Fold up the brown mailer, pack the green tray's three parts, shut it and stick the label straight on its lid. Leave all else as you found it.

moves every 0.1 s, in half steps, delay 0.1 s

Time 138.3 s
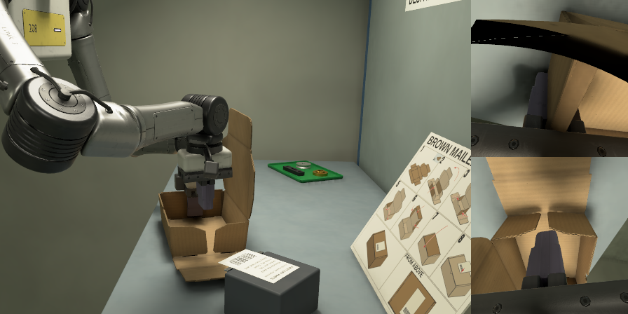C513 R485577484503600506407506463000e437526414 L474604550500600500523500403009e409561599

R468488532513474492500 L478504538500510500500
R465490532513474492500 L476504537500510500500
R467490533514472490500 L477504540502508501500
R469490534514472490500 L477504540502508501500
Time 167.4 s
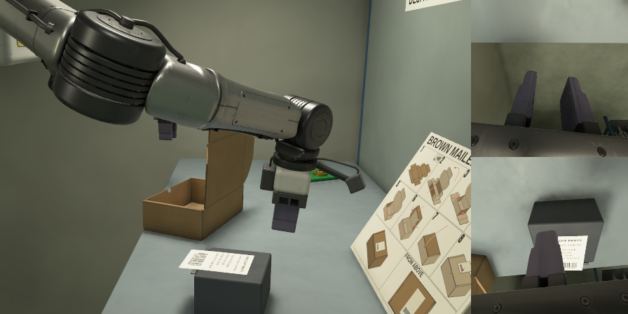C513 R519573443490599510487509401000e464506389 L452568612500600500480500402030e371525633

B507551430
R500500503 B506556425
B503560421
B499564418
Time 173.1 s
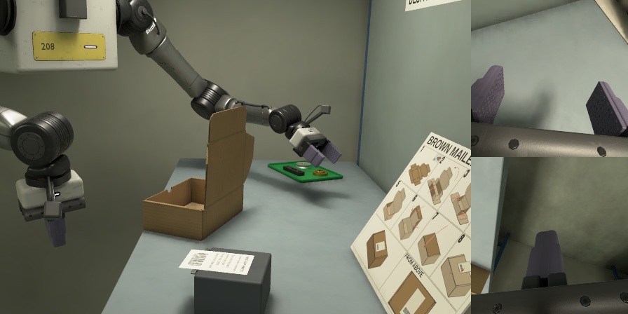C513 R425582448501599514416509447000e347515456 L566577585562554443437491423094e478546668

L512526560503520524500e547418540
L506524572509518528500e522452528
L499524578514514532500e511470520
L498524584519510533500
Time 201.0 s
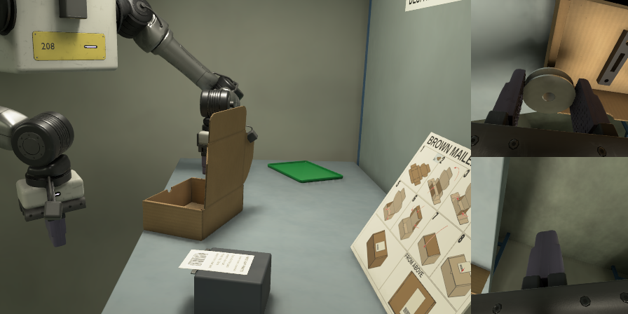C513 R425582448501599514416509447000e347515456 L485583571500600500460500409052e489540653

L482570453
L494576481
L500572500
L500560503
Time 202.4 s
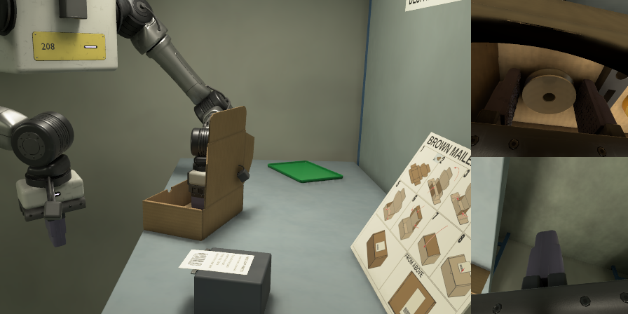C513 R425582448501599514416509447000e347515456 L481606560500600500460500409062e483550641

L500410500
L499386504
L495388514
L483394527
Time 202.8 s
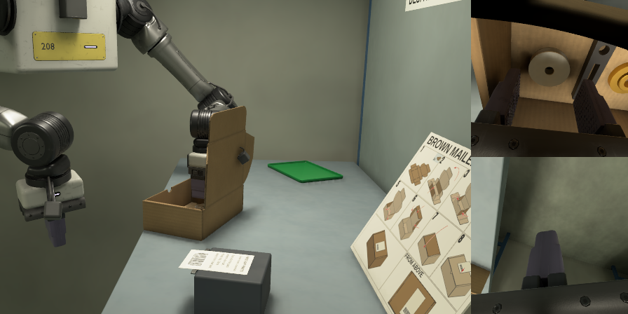C513 R425582448501599514416509447000e347515456 L481591561500600500459500409062e486546642

L477398540e533456526
L471402548500500500500e550432533
L473410549e556420532
L480444535e537446521
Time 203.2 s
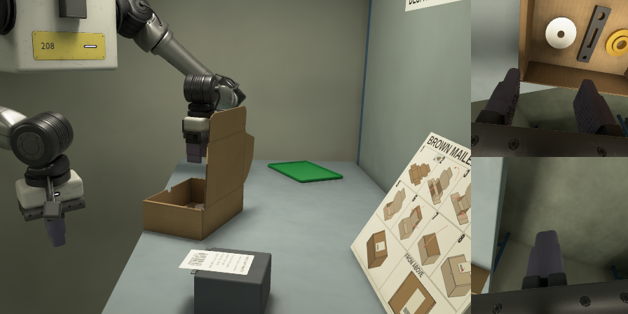C513 R425582448501599514416509447000e347515456 L477570568501600500459500409062e493537647

Le514478508
L496498502
hold
hold
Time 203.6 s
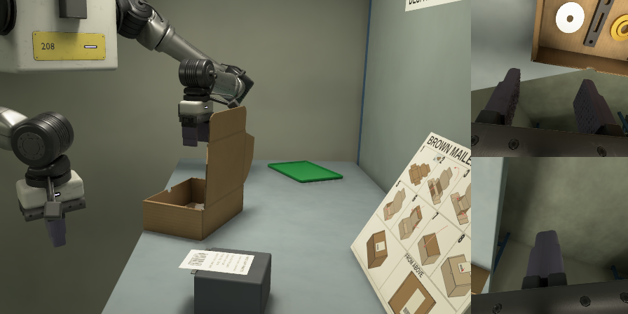C513 R425582448501599514416509447000e347515456 L474563572500600500459500409062e498531649

hold
R500496500 L500496500
R500484500e500486500 L500486500e500484500
R500468500e500468500 L500468500e500468500
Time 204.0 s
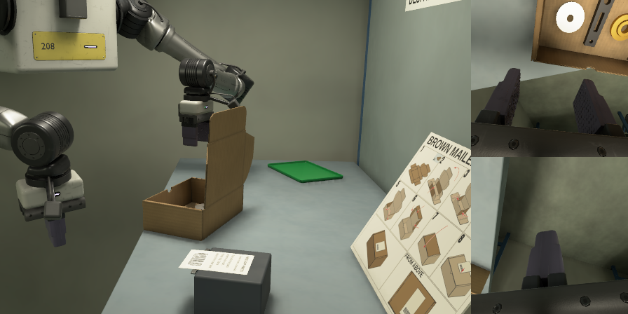C513 R425582448501599514416509447000e347515456 L474563572500600500460500409062e498530649

R500454500e500456500 L501454498e500456500
R500446500e498450499 L501444498e502452497
R500446500e498450499 L500446500e501452498
R501452498e500452500 L500452500e500454500
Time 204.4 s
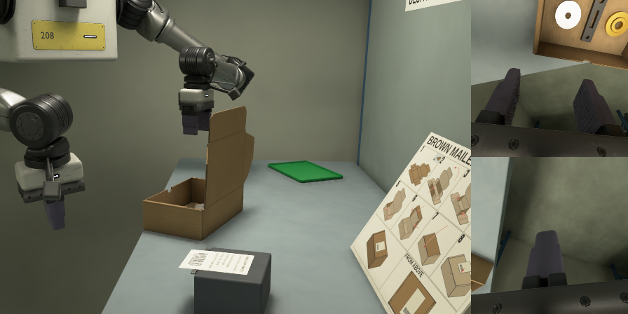C513 R425573448501599514416509447000e346507456 L474554572500600500460500409062e498522649

R500456500e500456500 L499456502e500454500
R500458500e500456500 L500458500e500456500
R500458500e500456500 L500458500e500456500
R500460500e500458500 L500460500e499458502
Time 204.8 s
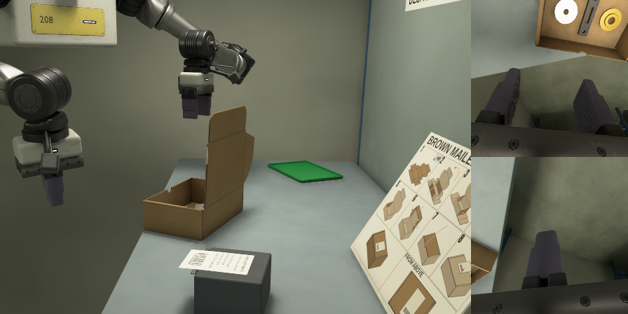C513 R425563448501599514416509447000e346497456 L474544572500600500460500409062e498513649

R500468500e502462501 L500468500e498460503
Le498476503
hold
hold
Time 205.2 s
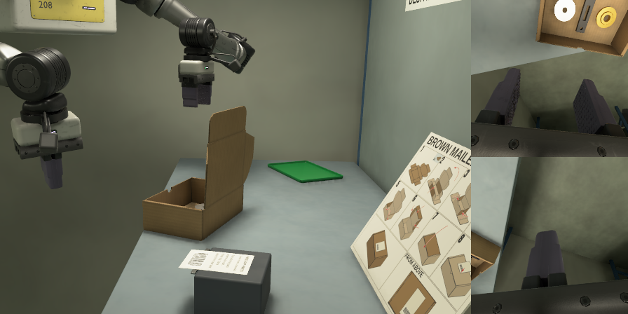C513 R425557448501599514416509447000e347490456 L474538572500600500459500409062e498505649

hold
hold
R500498500 B500500501
B501499509
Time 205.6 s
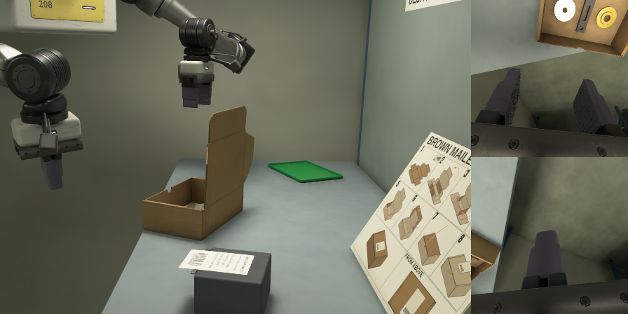C513 R425557448501599514416509447000e347490456 L474538572500600500460500409062e498505649

B502497524
B504496542
B505494557
L502498501 B505493566
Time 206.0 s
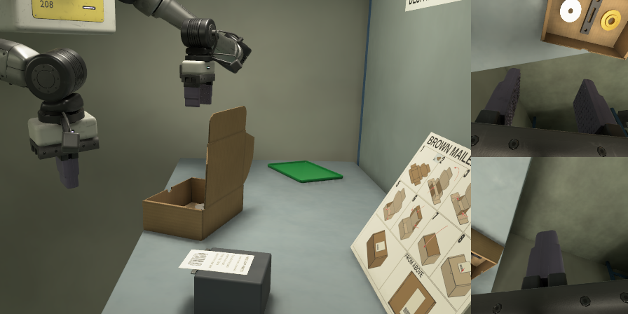C513 R433557450500599514419509442000e355490454 L475538577500600500465500406062e494505655

B505493568
B504493563
B503494553
B502496537
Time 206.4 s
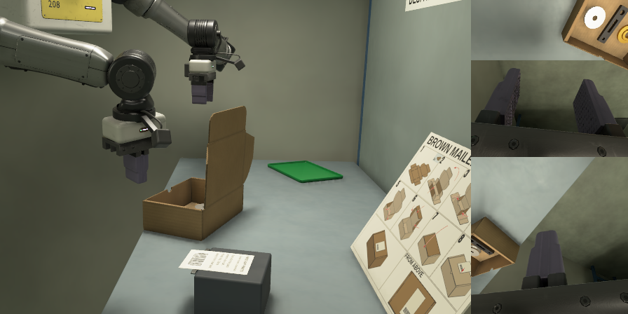C513 R460557460498599514432509428000e382490449 L477538593500600500483500401062e480505673

B501498518
hold
hold
hold
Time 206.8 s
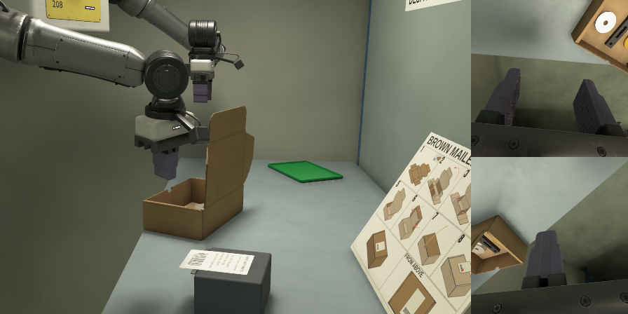C513 R468557465497599514437509423000e392490448 L476538599500600500490500400062e474505679

hold
R501502506502516504535 L483484461500500500460e530490460
R500506510504530508500 L468468424500502500460e556476420
R502506511508538510500 L464462412500508500460e565464404
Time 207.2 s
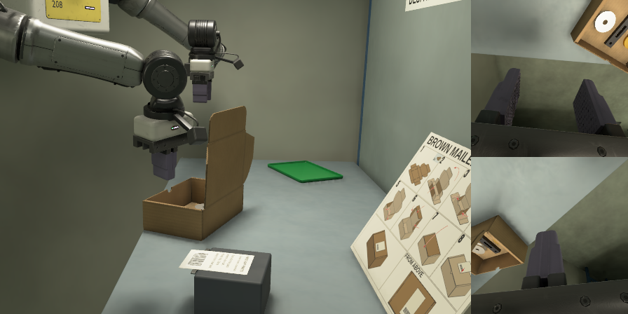C513 R468557466496599514434509426000e391490448 L475537596500600500490500400062e477505676

R502504514508538510500 L469468425500514500460e555458414
R500506517506538512500 L475474441500524500460e545460429
R501504516505538511500 L482478449499534502461e531470439
R502504514505538511500 L490484452499538502500
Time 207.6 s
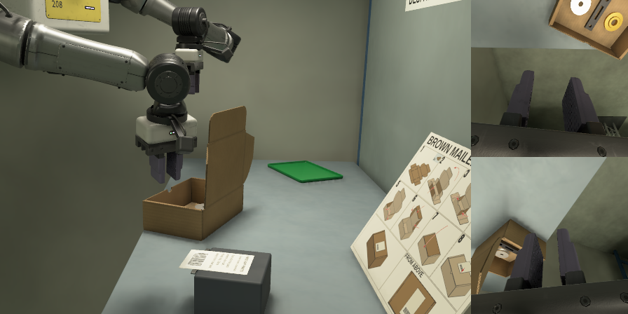C513 R468558468494598520416506447024e393492450 L468530580501600500480500402030e488497658

R501506513506538512500 L496488453500540500500
R502504514505536513500 L506490453500540500500
R502502514505536513500 L513492453500540500500
R502502514504538512500 L520494453500538500500
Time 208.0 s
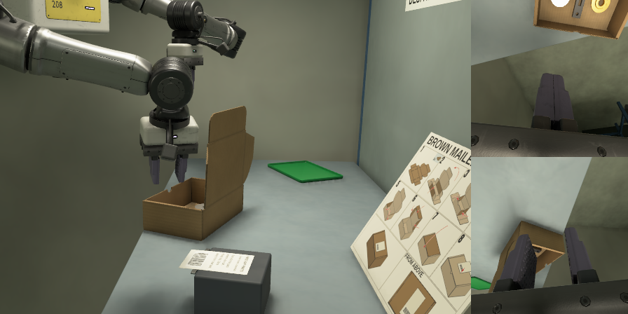C513 R469559471492596526404499471035e394494451 L467528570500600500454500411000e491494647

R501504513505538513500 L525498457500538500500
R504504512504536515500 L529500459500538500500
R504502512504536515500 L530500460500538500500
R504502512504536515500 L529500459500538500500
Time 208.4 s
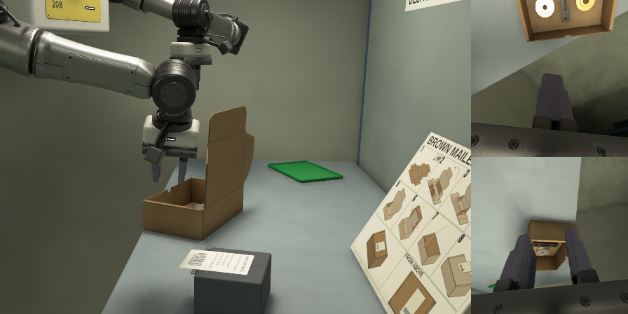C513 R469560474490594532401490497035e395495452 L472527561500600500431500427000e493491639

R502502511503536517500 L529502459500538500500
R504502512503536517500 L530500460498540499500
R504500512501536516500 L531500458498540499500
R504500512501536516500 L529500459500538500500
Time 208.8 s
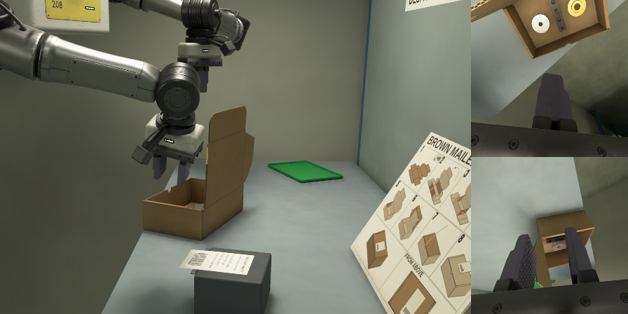C513 R470560476488592537405478523035e397496454 L478527553500600500414500449000e494488632

R503500509503536517500 L529500459500538500500
R505500511503536517500 L530500460500538500500
R505500511502536518500 L531502458498538499500
R505500511502534518500 L530500460498538499500
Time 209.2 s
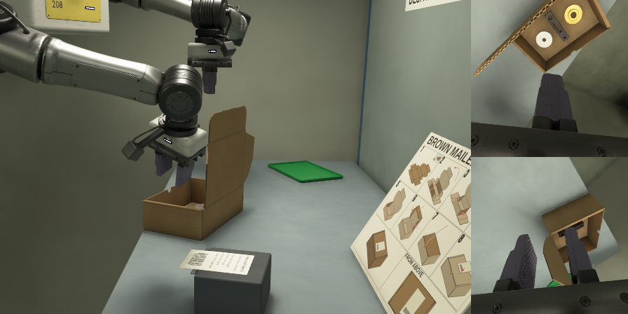C513 R471560478487590542417467546035e398497455 L484527544500600500403500475000e494485625

R505498511502534518500 L530500460500540500500
R505498511502534518500 L530500460500540500500
R505498511502536518500 L529502459500538500500
R506496509502534518500 L529504459500538500500
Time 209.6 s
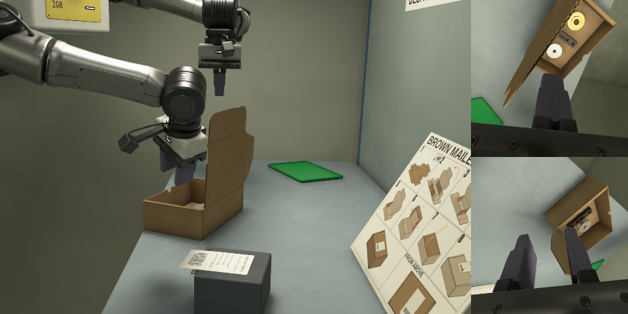C513 R472560481487588546436457564035e399498456 L491527536500600500400500503000e494482617

R506496509501534520500 L529506459498538499500
R506494509502534521500 L525514464498538499500
R506496509502534521500 L521522473500536500500
R506496509501534520500 L513520485500524500500
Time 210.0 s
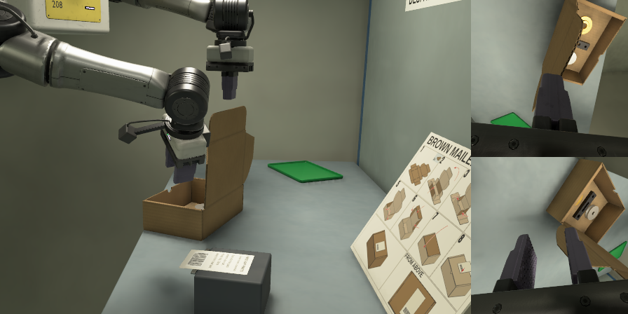C513 R473559483486585551461448576035e400499457 L496529527500600500405500530000e492481609

R506494509501534520500
R506492509501534520500
R506492509501532523500
R507492507501532523500
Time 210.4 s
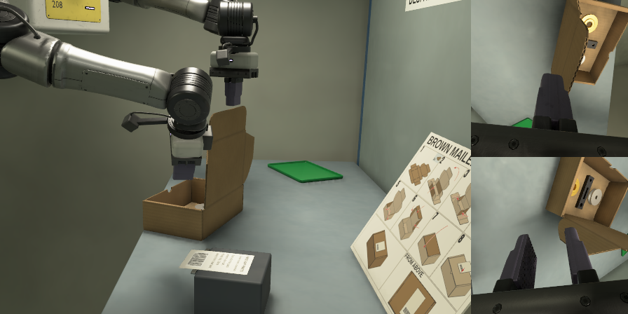C513 R474558485487583555489444582035e401499457 L498532525500600500408500540000e491481607

R507494507501532523500
R507494507500532522500
R507494507501532523500
R507494507501534523500
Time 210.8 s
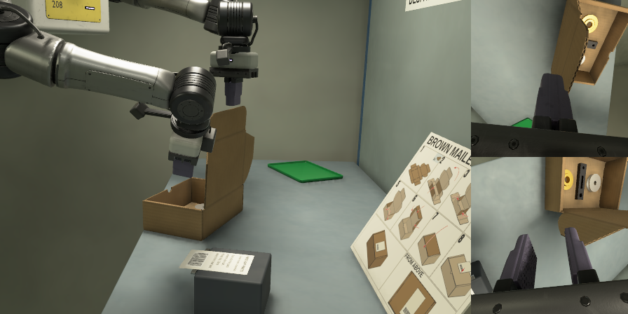C513 R476557486487580559517444581035e403499458 L498532525500600500408500540000e491481607

R507494507501534523500
R507494507501532523500
R510494507501530523500
R510496507500530524500
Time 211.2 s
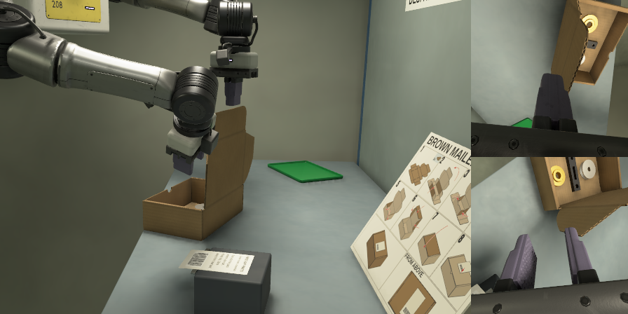C513 R477555488488577562545448573035e404499459 L498532525500600500408500540000e491481607

R508498506500532524500
R508498506500532524500
R509498504501532523500
R511498505503530524500
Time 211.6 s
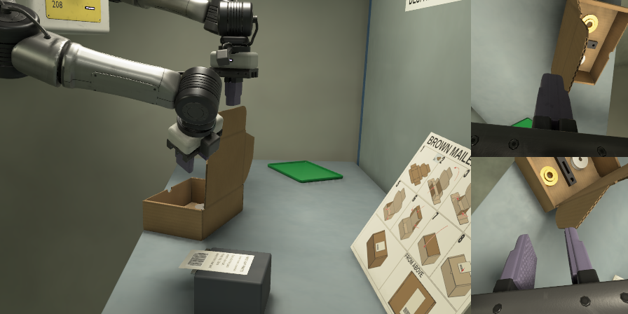C513 R479555489489575565568458560035e405499459 L498531525500600500408500540000e491481607

R509500504502530526500
R511500505502530526500
R509500504500532524500
R509502504500532524500
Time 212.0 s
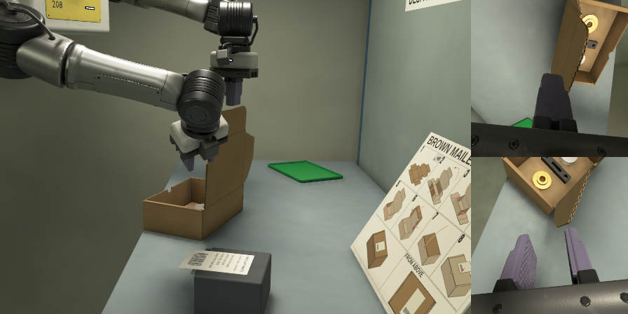C513 R481555490491572568586471542035e407499461 L498531525500600500408500540000e491481607

R509504504502530526500
R511504505503530527500
R512504504502530526500
R512506504502530526500
